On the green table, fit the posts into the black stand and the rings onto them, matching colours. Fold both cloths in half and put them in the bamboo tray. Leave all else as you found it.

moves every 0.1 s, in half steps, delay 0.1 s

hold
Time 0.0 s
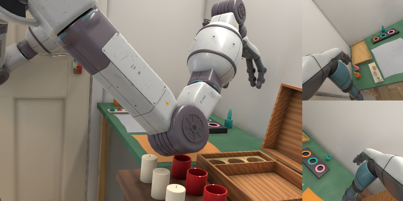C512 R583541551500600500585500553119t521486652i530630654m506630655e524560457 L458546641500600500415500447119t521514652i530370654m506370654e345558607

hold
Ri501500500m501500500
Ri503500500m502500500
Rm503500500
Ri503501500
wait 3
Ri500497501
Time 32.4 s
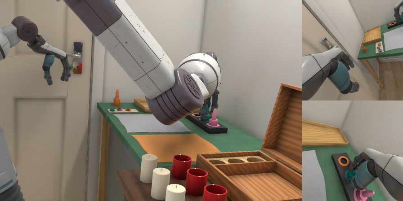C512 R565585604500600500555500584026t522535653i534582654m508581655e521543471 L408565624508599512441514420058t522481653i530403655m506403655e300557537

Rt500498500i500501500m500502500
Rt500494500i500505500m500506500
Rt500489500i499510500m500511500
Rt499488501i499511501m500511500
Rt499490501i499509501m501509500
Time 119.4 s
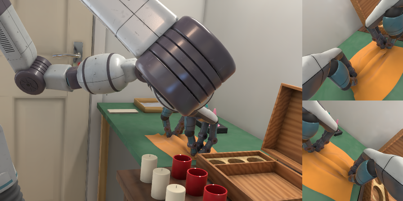C512 R547590512501600500589499546000t521545654i531563655m505560654e517513385 L532592554500600500401500486000t521465653i529446652m506444652e398555582

R500464502501500496500 L500456500501500494500
R498452500503500493500 L498448498501500494500t501490498
R498456498 L498456498501500494500
R498468500502498498500 L500468498
R500484500 L500484498500500498500
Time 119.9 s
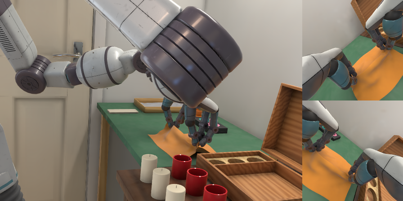C512 R547581512505600502589495546000t521546654i531563655m505560654e519509384 L532582554505600501401505486000t521463653i529444652m506444652e397554583

hold
hold
hold
R500488500500502498500 L500486500
R500470500502502498500 L500470500500500498500e506490511
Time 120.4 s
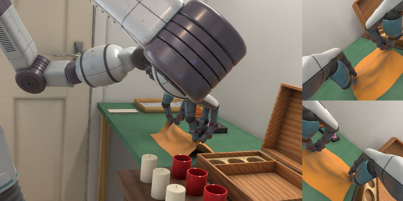C512 R547579512505600502588495547000t521546654i531563655m505560654e520507384 L532580553506600501401506486000t521463653i529444652m506444652e397554583

R500442500503500495500e517462495 L500442500501500496500
R498420500503498495500e525444493 L498420500501500496500
R498404500503500495500e530434495 L498402498501500494500
R498396502503500493500e530432499 L498394500501498494500
R503398514501496494500 L494398511501494494500
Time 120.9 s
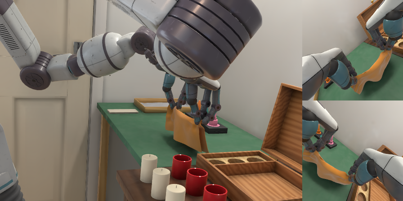C512 R547562513509599505588490546000t521546654i531563655m505560654e524496382 L532562554510599502401510486000t521463653i529444652m506444652e400551587

R508408531501490494500 L489408526501488494500
R517440558501484496500e504554534 L484442544499480494500
R521474580501478496500e485618554 L480474557499474496500
R523496593501474496500e489624573 L475496564500470498500
R525498603501470496500e507588582 L476498567500466498500
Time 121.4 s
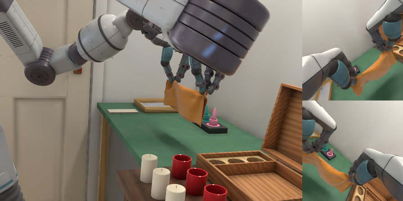C512 R550542524513599507582485555000t521546654i531563655m505560654e527501389 L529543562515599503405515473000t521463653i529444652m506444652e402548590

R524502607501470496500e518562588 L476502567499464496500
R522500610501470496500 L478500567501464496500
R520502608503470495500 L477502563502466498500
R518502609503472495500 L481502560502466498500
R516502609503472495500 L484502556502466498500e493502497
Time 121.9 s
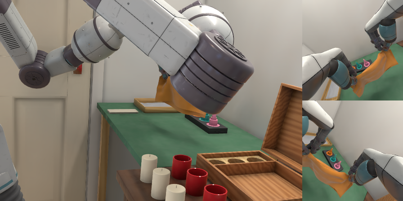C512 R556542552515598511563482575000t521546654i531563655m505560654e532519413 L523543580517598507419518444000t521463653i529444652m506444652e396551590

R514502609504472497500 L486502555502466498500
R514502609504472497500 L488500555502466498500
R512506610504472497500 L489502553502466498500
R510504610506472497500 L491502552504468497500
R506502609506472497500 L493502552504468497500
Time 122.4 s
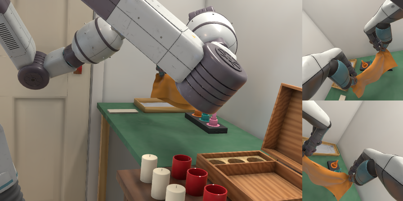C512 R560542581514598516541480589000t521546654i531563655m505560654e536524438 L519543595516598513440520422000t521463653i529444652m506444652e396552588

R504504609504472497500 L495500552504466497500
R502504609504472497500 L499500551504466497500
R502504609506474497500 L501500551504468497500e522492500
R500504610506474497500 L503502550504468497500e525490502
R497514606504474497500 L505510550504468497500e526492497
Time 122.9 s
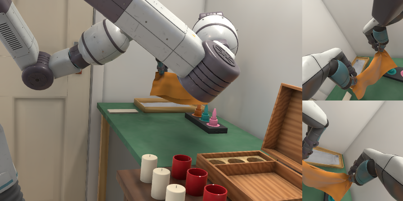C512 R562542614511597522514476596000t521546654i531563655m505560654e539523470 L518543611514597520470524408000t521463653i529444652m506444652e402550587

R494528601504474497500 L507524548504470497500
R496558576504482497500 L505554538502478500500
R496588543504490499500 L504584522502488500500
R496604523 L499600514502494500500e470522483
R493600520 L493594518e464518492
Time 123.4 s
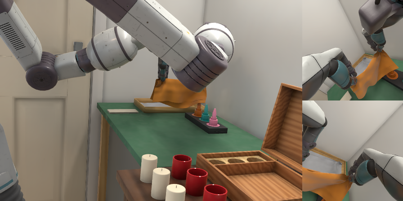C512 R561556634508596525497475597000t521546654i531563655m505560654e534525486 L520557621510597524489525404000t521462653i529444652m506443652e402553583

R487586531 L490582532e463512499
R481582542 L484578544e462512503
R480568555 L480566555e463508511
R479554561 L477552563e464502517
R476536567 L474532570e467496522
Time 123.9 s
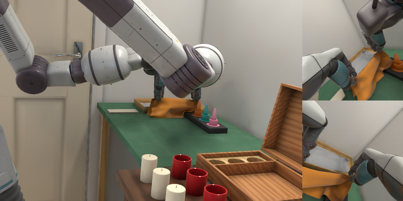C512 R557576645508596526497474597000t521546654i531563655m505560654e525529498 L516577632510596525490526404000t521462653i529444652m506443652e394555585

R472522570 L474516570e470492526
R473510572 L473510572e473490529
R473508572e471472574 L475506574e475488529
R476510567500500498500e475468572 L474510570e476488527
R481512560e470472567 L479510561
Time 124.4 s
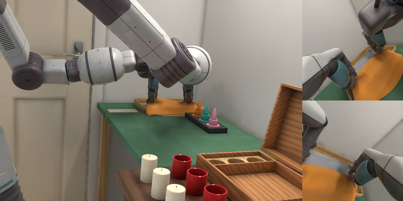C512 R551580663508596526497474597000t521546654i531563655m505560654e519525515 L510581649510596524489526404000t520462653i529444652m506444652e388553591

R481520552e464478561 L481516552
R483520550 L482518548
R486518543 L486516543
R488514533 L488516535
R491514520 L493512520
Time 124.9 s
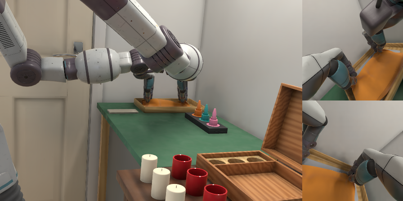C512 R547584677508596526497474597000t521546654i531563655m505560654e510517533 L505585664510596524490525404000t520462653i529444652m506444652e385550596

hold
hold
hold
L500500500
hold
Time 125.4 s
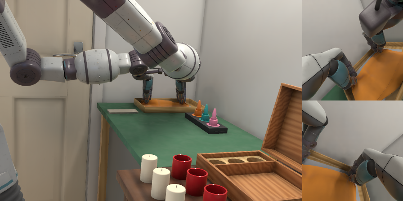C512 R546585680509596526497474597000t521546654i531563655m505560654e507515536 L504586666511596525490526404000t520462653i529444652m506444652e384550596

hold
hold
hold
R500498500 L500498500
Rt501510496i499495498m500502499 L500498500t502493498i501498500m500495501
R500498500t501499498i499507500m500513500 L500498500t501498500i501485503m500485502
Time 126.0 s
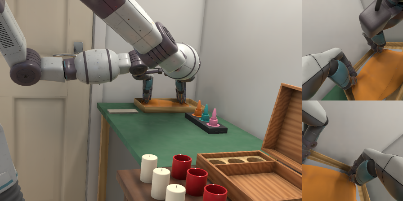C512 R546585680509596526497474597000t521546654i531563655m505560654e507515536 L504586666511596525490526404000t521462653i529444652m506443652e384550596

Rt500490499i499515500m500517500 Lt501502500i501478503m500484501
Rt501488500i499514499m501515500 Lt500505501i500478501m500481501
Rt500489501i500514500m500511501 Lt500505501i500485500m500487501
Ri500506500m500506501
Rt500499500
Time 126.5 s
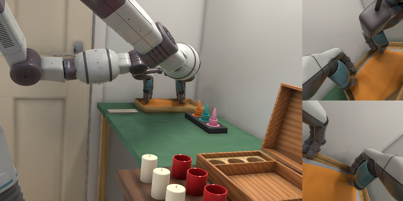C512 R546585680509596526497474597026t521535653i530581655m506580654e507516536 L504586666511596525490526404025t521465653i530419655m506419655e384550596

hold
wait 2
R502488498 L500488498
R501472496 L501472496
R504446489 L504446489
R508430478500502500500 L506430477500502500500e506488511
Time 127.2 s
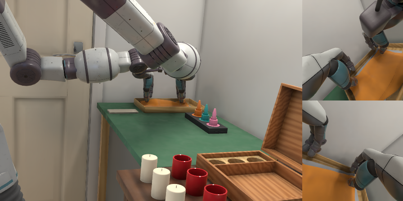C512 R546582679509596526497474597026t521535653i530581655m506581654e509516534 L505583666511596525490526404026t521466653i530419655m506419655e384550596

R518428454500504500500 L514428455500504500500e509492506
R526438432500506502500 L520440431500506502500e515500495
R535466412500508502500 L526466410498508502500e517512483
R540482405500510502500 L531480401500508500500e518514474
R541492403500510502500 L530490399500508500500e519516470
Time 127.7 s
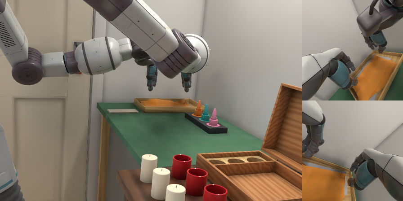C512 R551566665511596526502474596026t521535653i530581655m506581654e522520515 L508568652512596524485526404026t521466653i530418655m506419655e386550596

R539490403500510502500 L530492399500508502500e521516470
R539494401498510500500 L528494399498510502500e524514467
R539494403498510500500 L531492401498510500500e524514467
R538492410500508502500 L530490407500508500500e523510469
R532500419498508502500 L524498418500508502500e521510472
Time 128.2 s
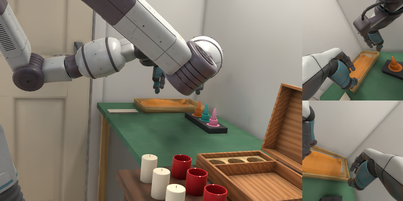C512 R561563639514596525511473596026t521535653i530581655m506581654e531526489 L516565625514596523477526406026t521466653i530418655m506419655e392554587

R524496443 L517496440e516506479
R514498465498504500500 L510498464498504500500e510504488
R507500484500502500500 L503500485
hold
hold
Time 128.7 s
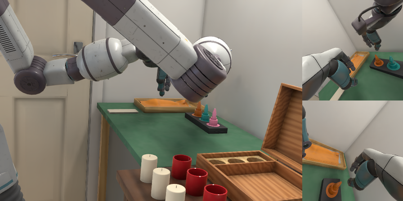C512 R566563625514596524516474595026t521535653i530581655m506581654e534527476 L520564610515596522473526407026t521466653i530418655m506419655e395556583

hold
hold
hold
L500500500
hold
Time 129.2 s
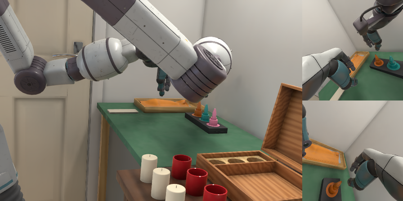C512 R566563625514596524516474595026t521535653i530581655m506581654e534527476 L520564611515596522473525407026t521466653i530418655m506419655e395555583

hold
hold
hold
hold
hold
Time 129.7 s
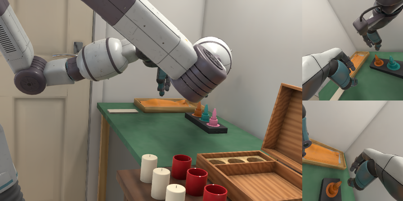C512 R566563625514596524516474595026t521535653i530581655m506581654e534527476 L520564611515596522473525407026t521466653i530418655m506419655e395555583

done
